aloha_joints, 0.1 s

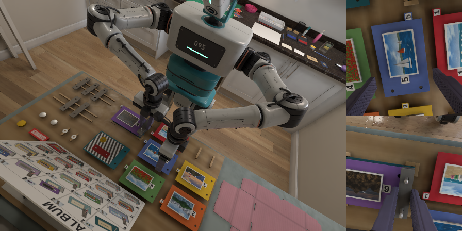R joints 98 17 -102 97 95 -82 79, 426 -41 49, 0 -5 -100, 0 100 -5, 23. L joints 104 24 -112 87 -76 75 -31, 504 111 55, 1 0 -100, -100 0 -1, 105. Torso joints 361. Camera 793 135 684, -61 -12 -78, -47 86 23
[1.813, 0.413, -1.956, 1.512, -1.332, 1.304, -0.545, 0.82, 1.704, 0.298, -1.785, 1.698, 1.666, -1.434, 1.378, 0.18, 0.361]

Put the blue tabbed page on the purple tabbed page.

[1.831, 0.415, -1.945, 1.512, -1.318, 1.325, -0.550, 0.82, 1.750, 0.299, -1.770, 1.697, 1.715, -1.460, 1.369, 0.00, 0.360]
